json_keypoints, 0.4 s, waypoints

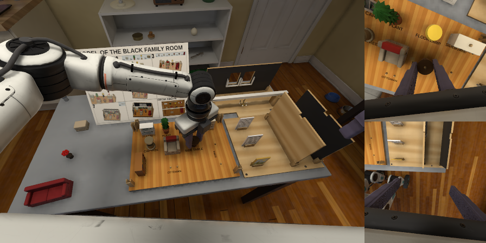R 330 -410 287, 0 0 -100, 5 -100 0, 128. L 418 -32 58, 1 0 -100, 62 -79 1, 39. Base. Head 2 54. Camera 143 2 560, 59 2 -81, 3 -100 0
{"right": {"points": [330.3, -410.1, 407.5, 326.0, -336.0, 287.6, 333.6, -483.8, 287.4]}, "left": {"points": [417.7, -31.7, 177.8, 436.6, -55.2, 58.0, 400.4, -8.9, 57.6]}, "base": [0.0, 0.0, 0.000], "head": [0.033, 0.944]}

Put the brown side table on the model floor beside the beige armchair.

{"right": {"points": [330.2, -409.6, 407.5, 325.9, -335.6, 287.6, 333.5, -483.4, 287.4]}, "left": {"points": [417.0, -30.9, 168.5, 434.8, -53.2, 48.8, 401.3, -10.3, 48.2]}, "base": [0.2, 0.0, 0.000]}
